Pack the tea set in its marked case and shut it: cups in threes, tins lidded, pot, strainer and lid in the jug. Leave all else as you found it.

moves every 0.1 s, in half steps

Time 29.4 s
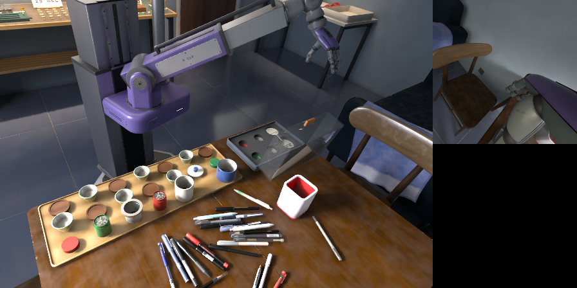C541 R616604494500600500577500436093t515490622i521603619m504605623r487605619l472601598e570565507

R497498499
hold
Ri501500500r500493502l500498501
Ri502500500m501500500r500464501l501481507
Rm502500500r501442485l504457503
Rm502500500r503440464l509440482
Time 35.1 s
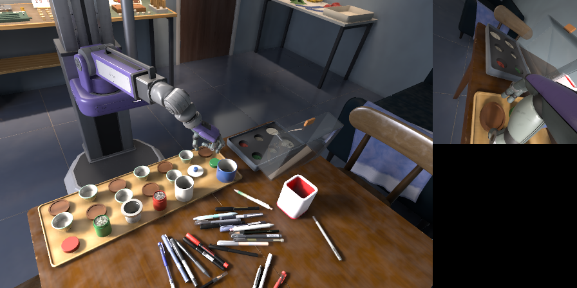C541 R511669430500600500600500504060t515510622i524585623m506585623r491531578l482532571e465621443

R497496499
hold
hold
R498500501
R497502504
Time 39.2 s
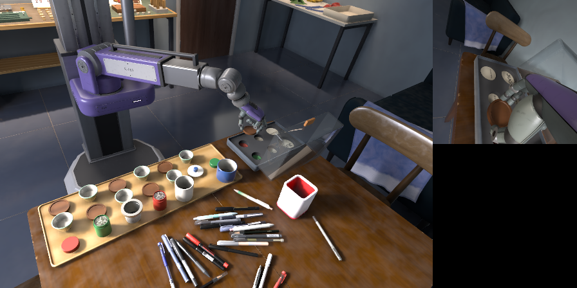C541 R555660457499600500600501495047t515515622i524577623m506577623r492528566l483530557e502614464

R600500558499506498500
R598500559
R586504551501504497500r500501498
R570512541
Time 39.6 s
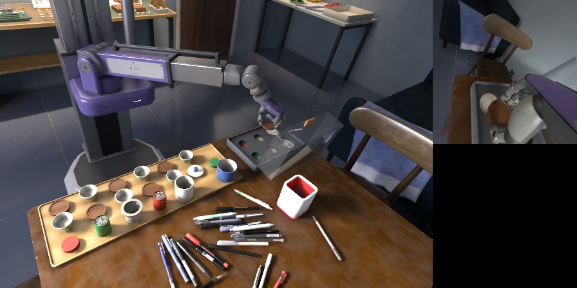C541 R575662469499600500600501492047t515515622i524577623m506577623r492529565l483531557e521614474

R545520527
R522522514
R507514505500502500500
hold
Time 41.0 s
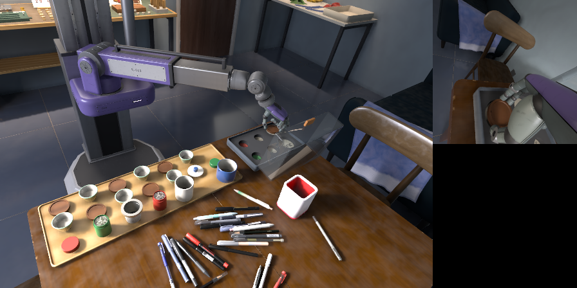C541 R580669471500600500600500491047t515515622i524577623m506577623r492529564l483531557e528620477

hold
R498498501
hold
hold
R497498499
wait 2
Rt500512498i499492499m500493498
Rt500505500i500497500m500497500
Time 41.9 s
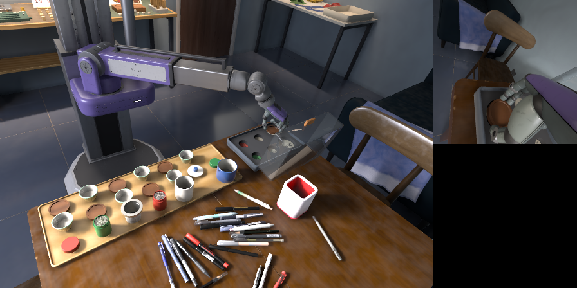C541 R580669471499600500600501491047t515515622i524577623m506577623r492529564l483531557e528620477

Rt500499500i500501500m500501500r500500499
Rr500500499
Ri500501500m500501500r499500500
Rt500499500i500501500m500501500r499500500
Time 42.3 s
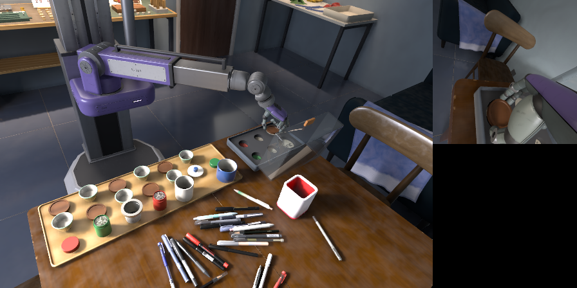C541 R580669471499600500600501491050t515514622i524579623m506579623r492529565l483531557e528620477

Rt500498500i500502500m500502500r500500499
Rt500495500i500504500m500505500r501500500
Rt500495500m500505500
Rt500495500m500503500
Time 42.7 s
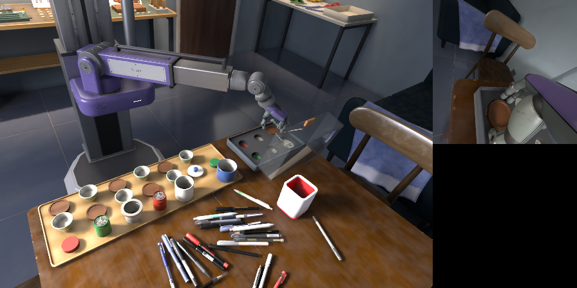C541 R580669471499600500600501491058t515510622i524582623m506583623r493529565l483531557e528620477

hold
R497482499m500499500r499500499
R496464497t500501500i500502500m500502500r499501509l499500510
R479454488t500502500r499501509
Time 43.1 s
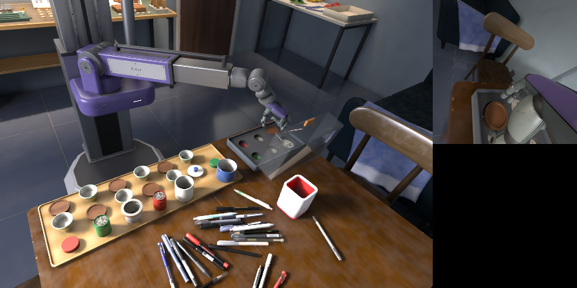C541 R579664471499600500600500491061t515508622i524584623m506584623r492529570l482531562e528618477

R455452473500498500500t500502500
R425462457500496500500r499501503
R403478443500496500500t500501500r499501503l500501502
R392490435500496500500l500501502
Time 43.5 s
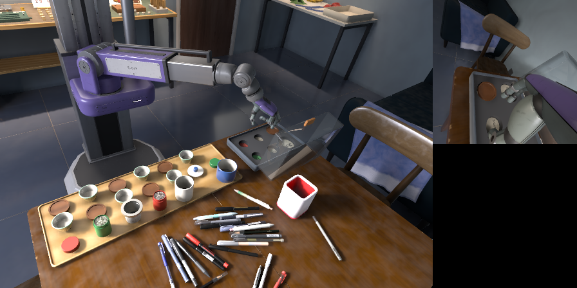C541 R562658461500600500600500493060t515510622i524585623m506585623r491531576l482531567e514612470

R389496434500494500500r500501503l500501502
R389498434500494500500l500501502
R389498434500494500500l500501502
R389498434501494502500l501500502
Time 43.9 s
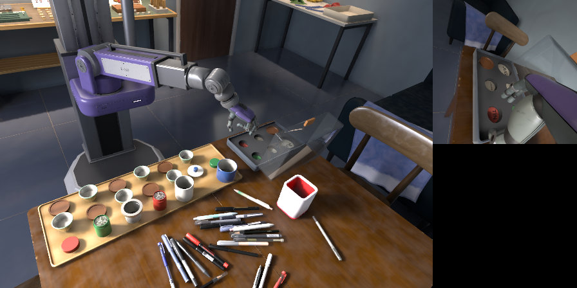C541 R539658447501600500600499497060t515510622i524585623m506586623r491531578l482532570e492612458

R389498432501494502500
R389498432
R389500434498494501500
R389500432499494503500
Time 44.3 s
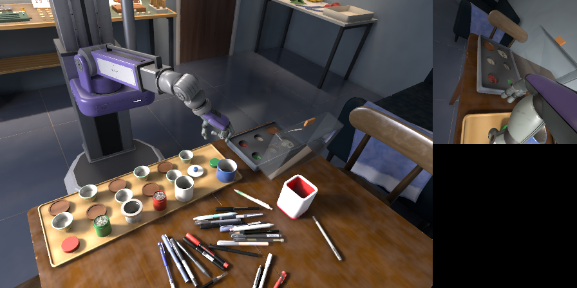C541 R515658432501600500600499502060t515510622i524585623m506586623r491532579l482532570e471612446

R389498432501494502500
R390498431501494502500
R390500431
R391502433498496501500
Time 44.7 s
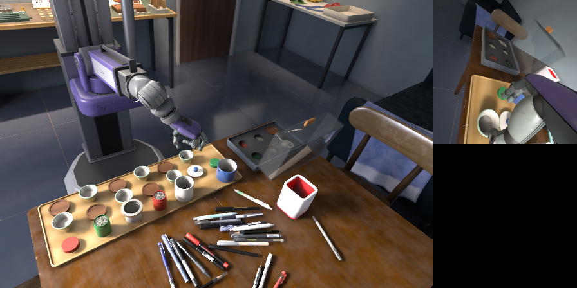C541 R492658418501600500600499505060t515510622i524585623m506586623r491532579l482532570e452612434

R396504438498496501500
R414514449
R438528461501498502500
R467536478
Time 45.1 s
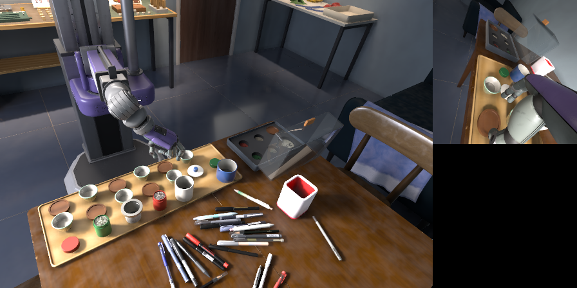C541 R476662408501600500600499507060t515510622i524585623m506586623r491532579l482532570e437615425

R488536493
R497524499499500503500
R500508500
hold
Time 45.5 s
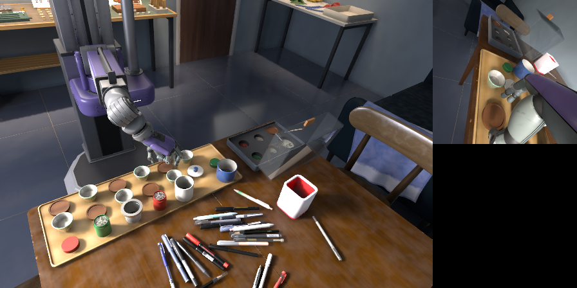C541 R475667408500600500600500507060t515510622i524585623m506586623r491532579l482532570e437619424

hold
R498512501
R498524501
R500528500
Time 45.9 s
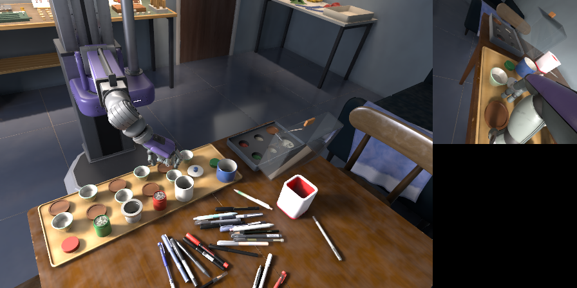C541 R475670408500600500600500507060t515510622i524585623m506586623r491532579l482532570e437622424

R500522500t500501500i500498500m500498500
R498514501t500505500i500495500m500495500
R498504501i500495500
Ri500495500m500495500
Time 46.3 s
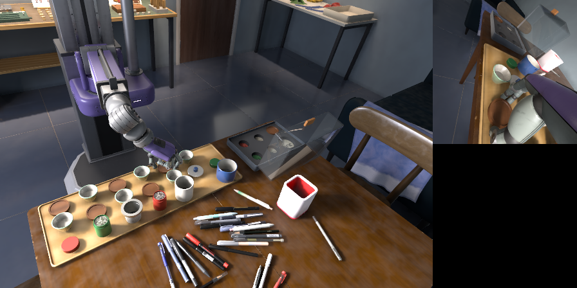C541 R475673408500600500600500507052t515514622i524580623m506581623r491532579l482532570e437624424

Ri500495500m500495500
Rt500497500m500495500
Rt500503500i499498500m500499500r500500499
Rt501511498i499497499m500498499r500499496l501500497
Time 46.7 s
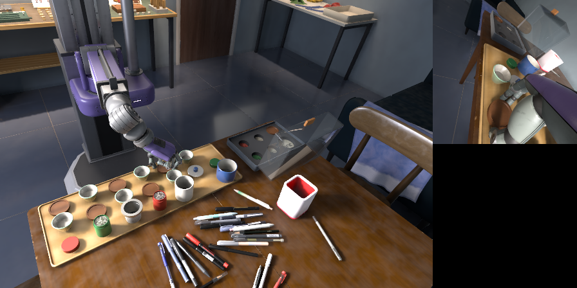C541 R475673408500600500600500507050t515513622i524577623m506578623r491532578l482532570e437624424

R498496501t501518497i499496500m500496499l501499496
R498480501t501515498i499494500m500494499r500499496l502499496
R501462502t500514497i499490499m500491498r500499496l502499496
R510450506t500513498m500490498r500499496l501499496
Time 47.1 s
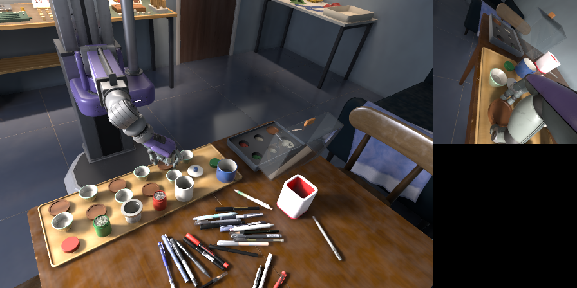C541 R476668408500600500600500507047t515516622i524577623m506579623r492530574l484531564e437621425

R522446514r500499496l501499496
R549456532500502500500t501515497r500499496l501499496
R578470549500504500500i499493499m500492498r500499496
R595484558500504500500i499493500r500499496l500500498
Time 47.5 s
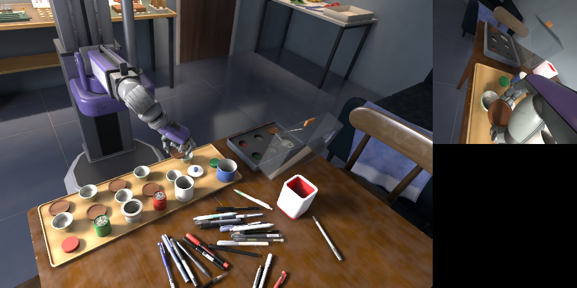C541 R489659416499600500600501505047t515515622i524577623m506578623r492529569l484529560e445614430

R604494562501504497500r500499496l500501499
R606500566501504497500
R606500566499506498500i499492499r500500496l500501499
R606498566499506498500
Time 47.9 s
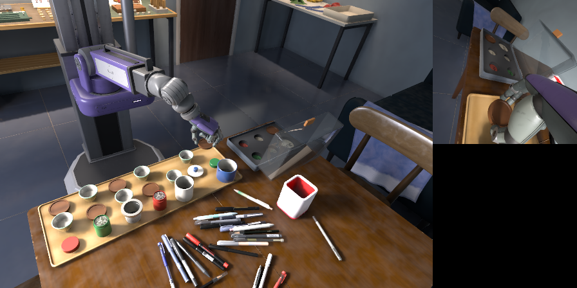C541 R512659430499600499600501502047t515516622i524577623m506578623r492528566l483530558e464613442

R606498566501506497500
R605500564501506497500
R605500564501506497500r500500497
R606498566501506497500
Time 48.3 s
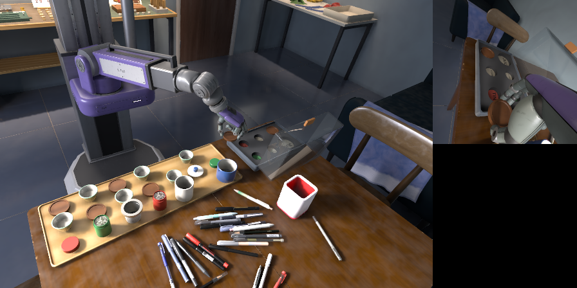C541 R535659444499600500600501497047t515516622i524577623m506578623r492528565l483531557e484613453

R608498565500506500500
R608498565500506500500
R605498564501504497500
R606500566501504497500
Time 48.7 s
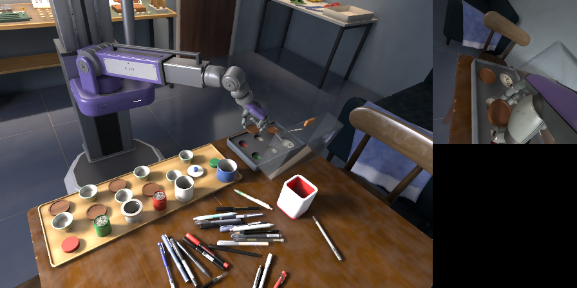C541 R558659458499600500600501494047t515516622i524577623m506578623r492528564l483531557e505612465

R605500564499504498500
R595506558499504498500
R579512548
R554520532501502497500
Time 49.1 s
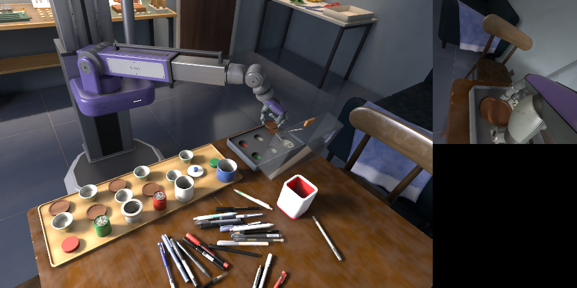C541 R577661470499600500600501491047t515516622i524577623m506578623r492528564l483531557e524613475

R528524515
R510516506
hold
hold
R497498499
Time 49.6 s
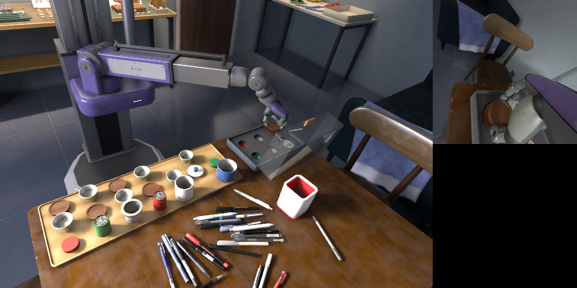C541 R580664471500600500600500491047t515516622i524577623m506578623r492528564l483531557e528617477

hold
R498502501
R496506502
R496508502
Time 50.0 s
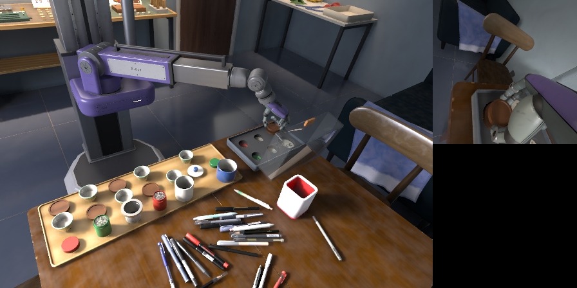C541 R580666471500600500600500491047t515516622i524577623m506578623r492528564l483531557e527617477

R496508502
R498508501
R498508501
R498508501
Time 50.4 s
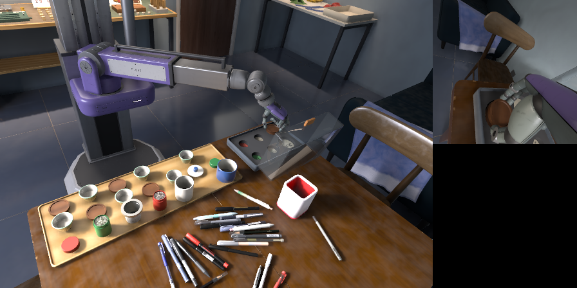C541 R580668471500600500600500491047t515516622i524577623m506578623r492528564l483531557e527619477

hold
R497500499
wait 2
Rt501510499i500494500m500494499r500500499l501500500
Rt500503500i500498500m500498500l501500500
Rt500499500i500501500m500501500r499500500l500500501
Rr499500500l500500501
Ri500501500m500501500r500500499
Rt500499500i500501500m500501500r500500499
Rt500496500i499503500m500503500
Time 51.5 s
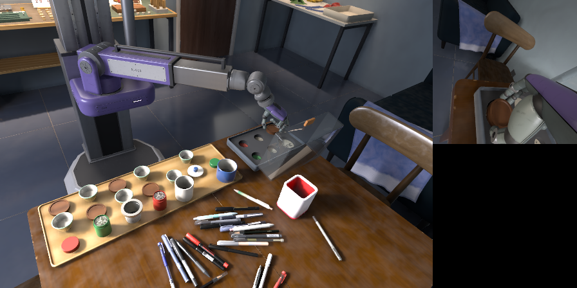C541 R580668471500600500600500491051t515514622i524579623m506580623r492528565l483531557e527620477

Rt500495500i499504500m500504500
Rt500497500i500504500m500503500r500500503l500500502
Rt500500499l500500506
R498492501t500501500r499502507l500501509
